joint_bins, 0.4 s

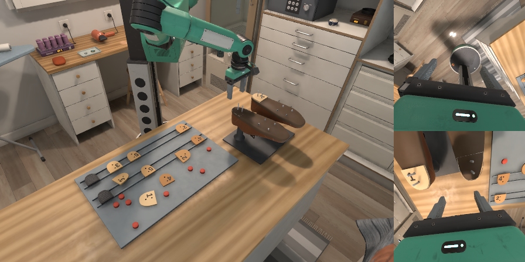R joints -13 120 2 121 -69 65 70, 427 -427 195, 0 1 -100, -64 -77 0, 72. L joints 121 45 -89 119 -59 100 -104, 416 184 371, 0 0 -100, 0 -100 0, 110. Torso joints 634. Base. Camera 376 -1391 797, -9 75 -65, 99 12 0

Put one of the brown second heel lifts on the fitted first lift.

200 127 32 164 101 108 126 166 128 128 128 128 128 128 127 255 128 128 128 128
